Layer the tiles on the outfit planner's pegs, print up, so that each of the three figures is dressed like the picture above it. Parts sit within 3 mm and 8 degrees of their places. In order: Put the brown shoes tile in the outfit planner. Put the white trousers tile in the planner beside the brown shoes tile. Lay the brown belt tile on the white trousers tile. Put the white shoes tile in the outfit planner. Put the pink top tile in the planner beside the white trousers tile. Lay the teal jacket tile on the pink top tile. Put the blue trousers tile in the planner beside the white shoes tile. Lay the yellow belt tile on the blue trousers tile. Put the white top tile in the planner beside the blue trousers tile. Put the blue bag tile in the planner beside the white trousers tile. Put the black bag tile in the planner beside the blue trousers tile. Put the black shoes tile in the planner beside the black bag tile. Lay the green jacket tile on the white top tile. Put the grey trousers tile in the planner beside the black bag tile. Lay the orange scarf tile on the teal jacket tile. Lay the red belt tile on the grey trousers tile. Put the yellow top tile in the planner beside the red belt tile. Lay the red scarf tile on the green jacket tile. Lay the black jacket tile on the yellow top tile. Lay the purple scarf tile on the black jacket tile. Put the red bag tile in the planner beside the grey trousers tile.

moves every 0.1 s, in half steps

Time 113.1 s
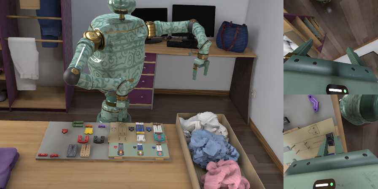C526 R483746673499600500500500600021e420670644 L605703745501600500571500571110e594638817

R512526503500490498500
R500510502
hold
hold
R500500500
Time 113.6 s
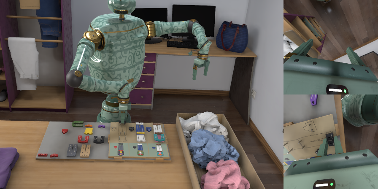C526 R484749673500600500496500600021e422672645 L605703745501600500571500571110e594638817

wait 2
R500500502
R500502502
R500506500
R500508500
R498512500
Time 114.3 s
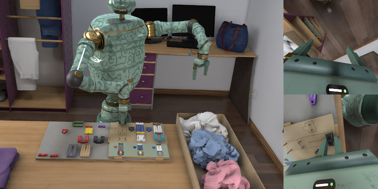C526 R485750673500600500496500600022e422673645 L605702745501600500571500571110e594638817

R500516500
R500510500
hold
hold
R500502502500500500510
R500502502500500500505
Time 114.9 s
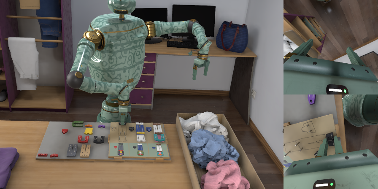C526 R485753673500600500496500600031e422674646 L605703745501600500571500571110e594638817

R500500500
hold
R498486500
R496464500
R474454494
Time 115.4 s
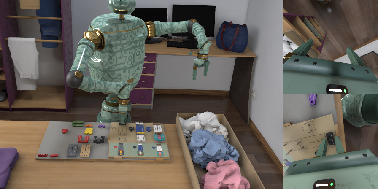C526 R484751673500600500496500600027e422672645 L605703745501600500571500571110e594638817

R435458485
R400470479500500500537
R380486478502498500500
R372498483
R371500489
